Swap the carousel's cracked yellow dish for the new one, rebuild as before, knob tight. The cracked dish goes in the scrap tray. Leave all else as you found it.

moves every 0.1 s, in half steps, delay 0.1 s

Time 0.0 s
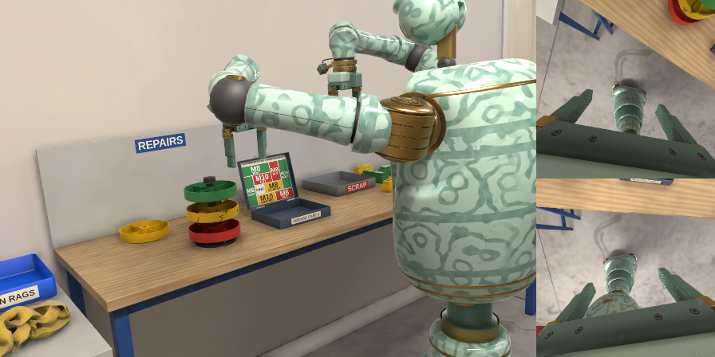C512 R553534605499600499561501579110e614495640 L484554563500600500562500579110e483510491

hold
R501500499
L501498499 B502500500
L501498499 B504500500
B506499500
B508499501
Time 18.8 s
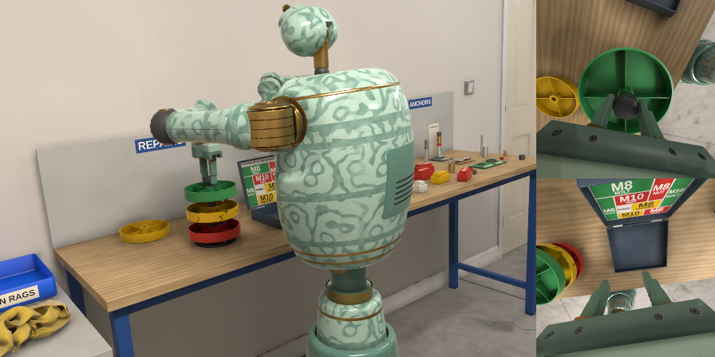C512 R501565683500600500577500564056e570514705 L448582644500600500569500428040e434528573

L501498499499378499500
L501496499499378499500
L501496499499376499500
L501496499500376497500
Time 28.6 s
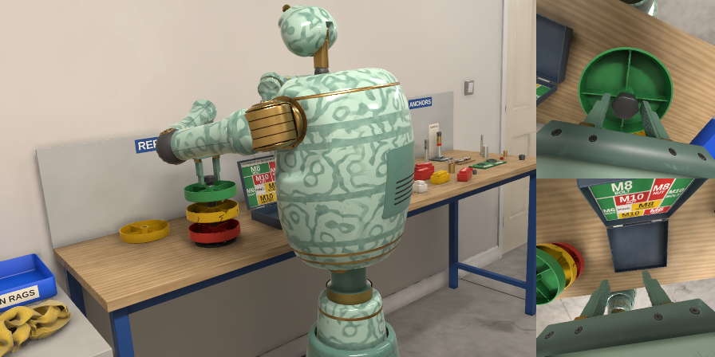C512 R501565683500600500577500564056e570514705 L448582644501600501427501432052e436542574

L501498499500456500490
L501498499500406500490
L500498497500382500490
L500498497499376499500
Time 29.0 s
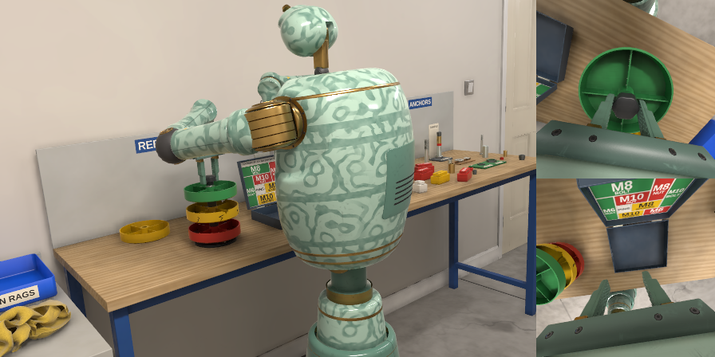C512 R501565683500600500577500564056e570514705 L448582645500600501435501424040e435539573

L500498497499376499500
L501498499500376500500
L501496499499378499500
L501496499499378499500
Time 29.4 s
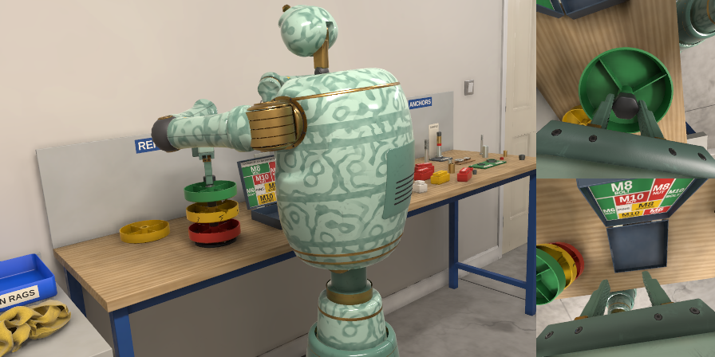C512 R501565683500600500577500564056e570514705 L448582644500600501520501402040e434531573

L501496499499378499500
L501496499499378499500e501470499
L501496499499378499500
L501496499499378499500
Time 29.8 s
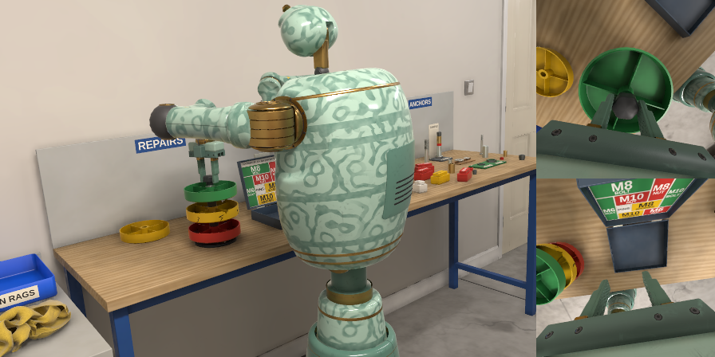C512 R501565683500600500577500564056e570514705 L448582644500600500589500454040e434524573

L501496499500378497500
L501496499500378497500
L501494499500378497500
L501494499500378497500
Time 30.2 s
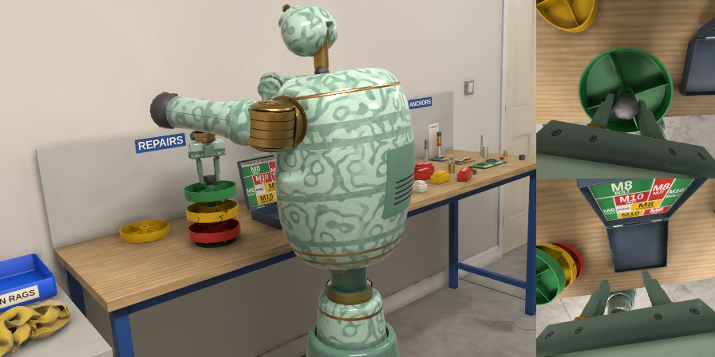C512 R501565683500600500577500564056e570514705 L448582644500600500591500541040e435516573

L501494499501376499500
L501494499501376499500
L501494499501378499500
L501494499500378500500
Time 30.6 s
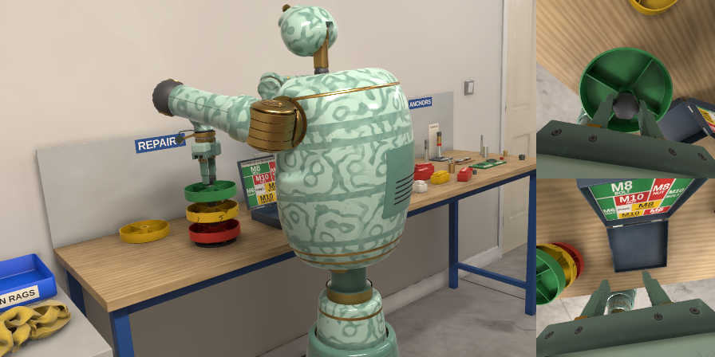C512 R501565683500600500577500564056e570514705 L448582644501600500535500594040e437509574

L501494499500378500500e525454509
L501494499500386500500
L501494499500428500500
hold
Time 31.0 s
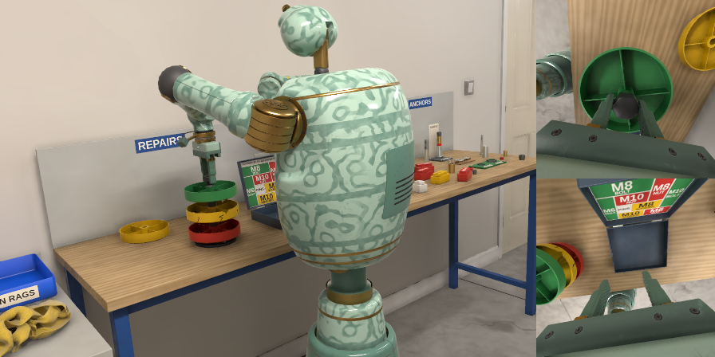C512 R501565683500600500577500564056e570514705 L448582644501600501441500580040e442500576

hold
L501494499500500500500
L501494499500500500512
hold
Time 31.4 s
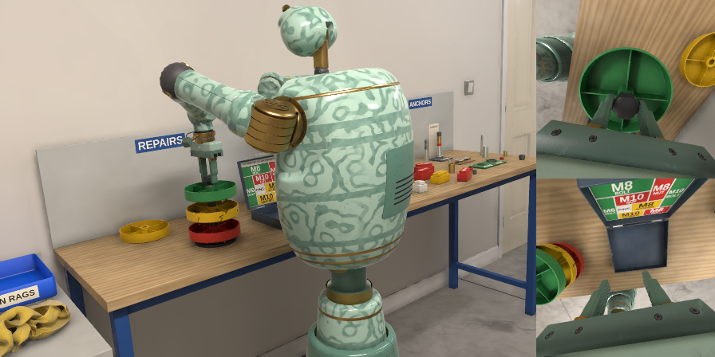C512 R501565683500600500577500564056e570514705 L448582644501600501432500573040e443499576

L501494499500510500500
L500500497500550500500
L499502499500594500500
L499502499501614501500
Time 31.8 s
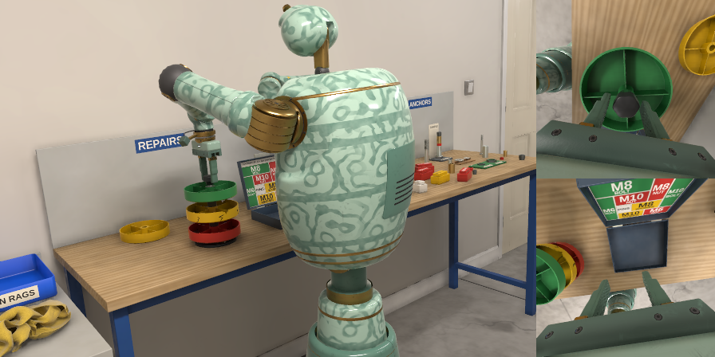C512 R502565683500600500577500564056e570514705 L448581644501600501443500582052e442501576

L501500499501618501500
L501500499500620500500
L501500499499618501500
L500502500501618501500
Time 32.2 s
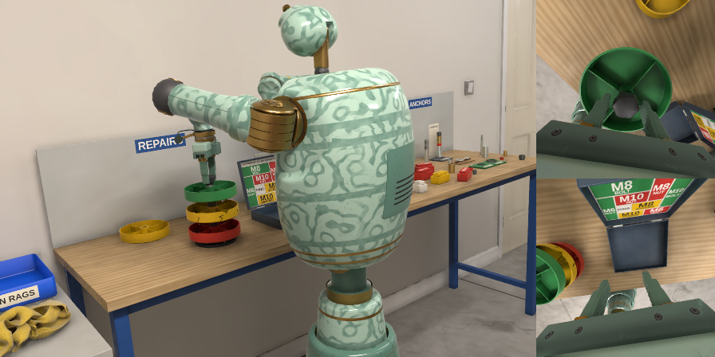C512 R501565683500600500577500564056e570514705 L448581644501600500536499593052e437509574

L501502499501620501500
L501500499500620500500
L501500499500618500500e496526501
L500500500500618500500
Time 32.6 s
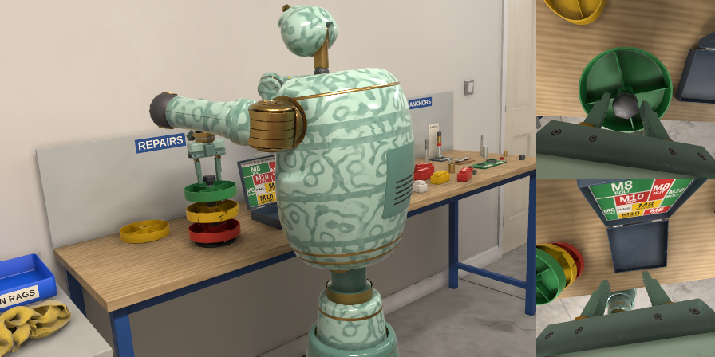C512 R501565683500600500577500564056e570514705 L448581644501600500595499532052e434517573

L500500500501618501500
L501500499501618501500
L501500499500618503500
L500500500500618503500
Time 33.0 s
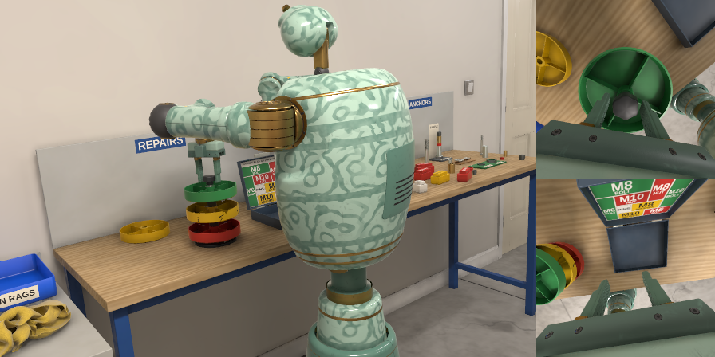C512 R501565683500600500577500564056e570514705 L448582644501600500586500448052e433524573

L500500500500618500500
L501500499500620500500
L501498499500620500500
L501498499501618501500
